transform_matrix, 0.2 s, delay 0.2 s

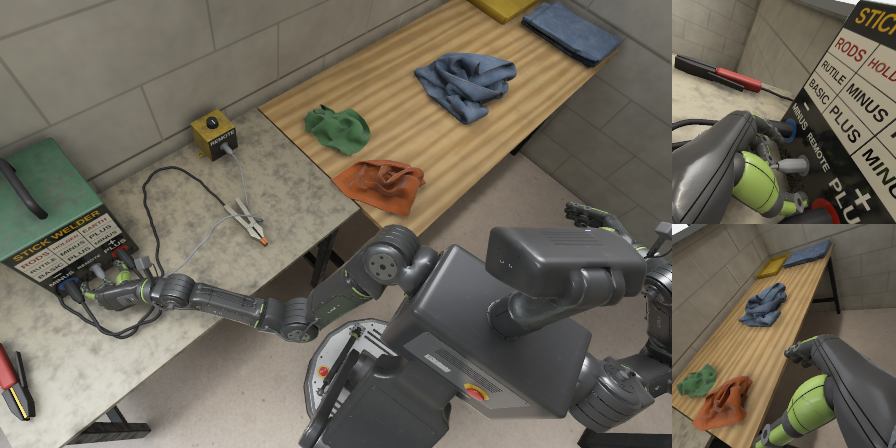R 360 -57 334, -3 85 -53, 99 -6 -15, 96, tips 15 -12 123, 21 106 124, 4 106 125, -13 107 122, -28 104 102. L -310 769 62, 15 89 -42, 99 -17 0, 43, tips 16 -7 124, 15 -88 125, 7 -43 75, -10 -40 68, -21 -39 59. Base. Camera -324 215 1022, 45 17 -88, 57 -81 13
right matrix: 0.158 0.987 -0.031 0.360 0.531 -0.058 0.845 -0.057 0.833 -0.149 -0.533 0.334; gripper: 0.096; thumb: 0.015 -0.012 0.123; index: 0.021 0.106 0.124; middle: 0.004 0.106 0.125; ring: -0.013 0.107 0.122; little: -0.028 0.104 0.102
left matrix: 0.075 0.985 0.154 -0.310 0.418 -0.171 0.892 0.769 0.905 -0.002 -0.425 0.062; gripper: 0.043; thumb: 0.016 -0.007 0.124; index: 0.015 -0.088 0.125; middle: 0.007 -0.043 0.075; ring: -0.010 -0.040 0.068; little: -0.021 -0.039 0.059
base: 0.000 0.000 0.000

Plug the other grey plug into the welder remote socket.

right matrix: 0.158 0.987 -0.031 0.360 0.530 -0.058 0.846 -0.056 0.833 -0.150 -0.532 0.334
left matrix: 0.076 0.985 0.153 -0.313 0.417 -0.171 0.893 0.754 0.906 -0.004 -0.424 0.081; gripper: 0.046; thumb: 0.015 -0.005 0.124; ring: -0.010 -0.039 0.068; little: -0.021 -0.040 0.059
